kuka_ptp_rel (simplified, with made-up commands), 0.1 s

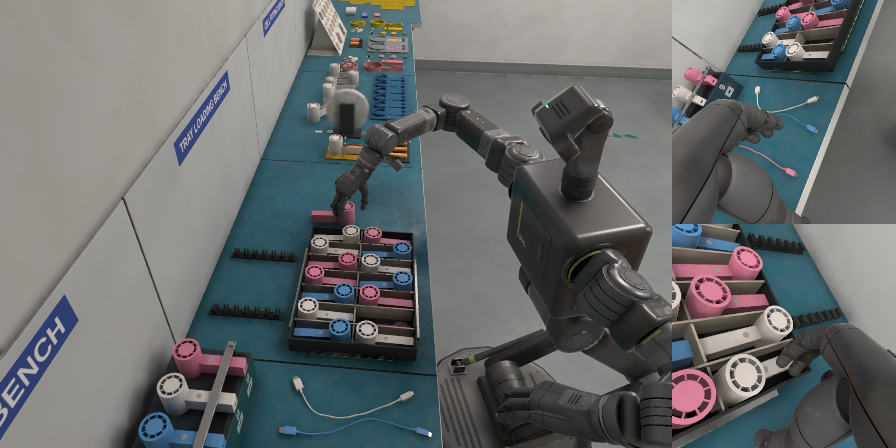R joints 101 78 -90 115 86 -56 11, 478 -309 891, -1 2 -100, 89 46 0, 62, tips 15 8 125, 24 85 125, 6 85 125, -10 40 66, -21 40 59. L joints 114 107 -70 112 125 -95 -36, 276 440 1031, 0 0 -100, -62 78 -1, 96, tips 15 12 123, 21 -106 124, 4 -106 125, -13 -107 122, -28 -104 102. Torso joints 196. Base. Camera 633 759 1736, -8 -77 -64, -100 10 0

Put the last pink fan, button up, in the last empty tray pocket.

R: PTP_REL {A1 -0.96, A2 1.71, A3 0.37, A4 -2.17, A5 1.63, A6 0.78, A7 -3.94}
R: GRIP(62.2)
